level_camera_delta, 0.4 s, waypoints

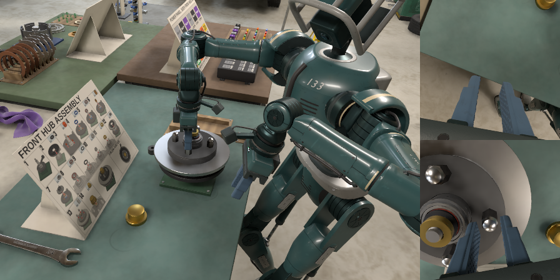R -25 670 942, 1 100 0, 2 0 -100, 26. L 96 572 638, -33 94 1, 5 1 100, 25. Base. Camera 845, 3 57 82, 100 -6 0

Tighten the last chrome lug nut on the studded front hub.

R500517499499404500500 L500500500 B500500500
